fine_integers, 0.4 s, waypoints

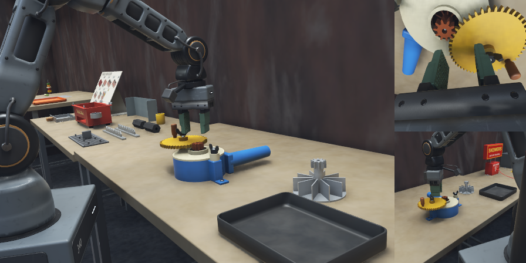R 444 187 110, 0 0 -100, -89 46 0, 40. Base. Camera 353 -709 279, 10 98 -20, 99 -12 -8
44446,18744,10965,16360,-26752,16,4038,0,0,0

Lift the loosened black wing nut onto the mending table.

42670,21200,12430,15395,-27377,74,4012,14,0,0
